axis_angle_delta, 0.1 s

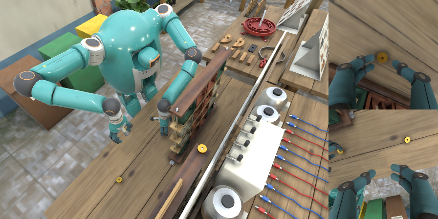R 350 -349 232, 0 0 -100, 1 -100 0, 33, tips 0 -26 146, 12 25 146, -12 25 146. L 381 -102 49, 0 0 -100, -67 74 0, 39, tips 0 29 146, 12 -28 147, -12 -28 147. Base. Camera 839 -498 1049, -46 40 -80, 68 73 -3

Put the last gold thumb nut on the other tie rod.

right position: 0.0 0.1 0.0; rotation: -0.84 0.42 0.35 0.1; gripper: 3.3; thumb: 0.0 0.0 0.0; index: 0.0 0.0 0.0; middle: 0.0 0.0 0.0
left position: 0.1 -0.1 -0.2; rotation: -0.37 -0.87 -0.33 0.3; gripper: 4.0; thumb: 0.0 0.0 0.0; index: 0.0 0.0 0.0; middle: 0.0 0.0 0.0
base: 0.0 0.0 0.0
